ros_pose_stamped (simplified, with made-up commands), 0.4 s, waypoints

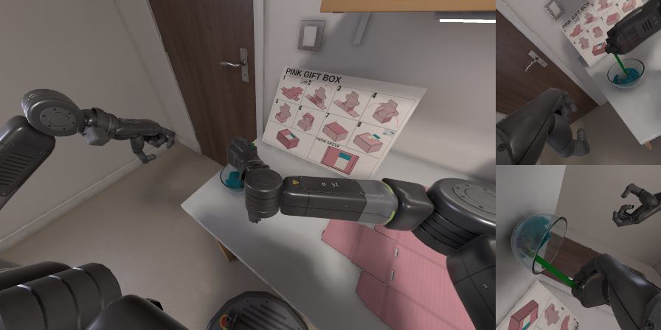R 494 200 938, 96 0 -29, 0 100 0, 0, tips 14 40 123, 22 51 125, 7 50 125, -10 43 56, -22 42 51. L 369 432 953, 8 -2 -100, -96 26 -8, 22, tips 16 -21 107, 16 -73 108, 6 -44 74, -10 -40 66, -22 -39 59. Base. Head 24 38. Camera 148 38 1270, 61 32 -73, 40 -91 -6
right_pose: {position: {x: 0.4945, y: 0.2004, z: 0.9380}, orientation: {x: 0.002, y: 0.804, z: -0.001, w: 0.595}}
right_gripper: {position: 0.0000}
right_thumb: {thumb_x: 0.0145, thumb_y: 0.0398, thumb_z: 0.1232}
right_index: {index_x: 0.0219, index_y: 0.0511, index_z: 0.1251}
right_middle: {middle_x: 0.0068, middle_y: 0.0499, middle_z: 0.1245}
right_ring: {ring_x: -0.0098, ring_y: 0.0429, ring_z: 0.0562}
right_little: {little_x: -0.0220, little_y: 0.0419, little_z: 0.0507}
left_pose: {position: {x: 0.3685, y: 0.4323, z: 0.9529}, orientation: {x: -0.609, y: 0.792, z: -0.034, w: 0.025}}
left_gripper: {position: 0.0222}
left_thumb: {thumb_x: 0.0164, thumb_y: -0.0211, thumb_z: 0.1067}
left_index: {index_x: 0.0164, index_y: -0.0729, index_z: 0.1081}
left_middle: {middle_x: 0.0064, middle_y: -0.0437, middle_z: 0.0738}
left_ring: {ring_x: -0.0099, ring_y: -0.0404, ring_z: 0.0659}
left_little: {little_x: -0.0215, little_y: -0.0387, little_z: 0.0594}
base: {forward: 0.0000, left: 0.0000, turn_left: 0.000}
head: {pan: 0.418, tilt: 0.670}

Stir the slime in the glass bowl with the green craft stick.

right_pose: {position: {x: 0.4995, y: 0.2309, z: 0.9385}, orientation: {x: 0.001, y: 0.806, z: -0.001, w: 0.592}}
right_gripper: {position: 0.0002}
right_thumb: {thumb_x: 0.0163, thumb_y: 0.0657, thumb_z: 0.1104}
right_index: {index_x: 0.0198, index_y: 0.0383, index_z: 0.1198}
right_middle: {middle_x: 0.0044, middle_y: 0.0358, middle_z: 0.1156}
right_ring: {ring_x: -0.0099, ring_y: 0.0431, ring_z: 0.0561}
right_little: {little_x: -0.0213, little_y: 0.0411, little_z: 0.0513}
left_pose: {position: {x: 0.3685, y: 0.4327, z: 0.9528}, orientation: {x: -0.609, y: 0.792, z: -0.034, w: 0.025}}
left_gripper: {position: 0.0220}
left_thumb: {thumb_x: 0.0163, thumb_y: -0.0211, thumb_z: 0.1067}
left_middle: {middle_x: 0.0064, middle_y: -0.0437, middle_z: 0.0739}
left_ring: {ring_x: -0.0099, ring_y: -0.0405, ring_z: 0.0644}
left_little: {little_x: -0.0213, little_y: -0.0387, little_z: 0.0594}
base: {forward: 0.0000, left: 0.0008, turn_left: 0.001}
head: {pan: 0.416, tilt: 0.670}
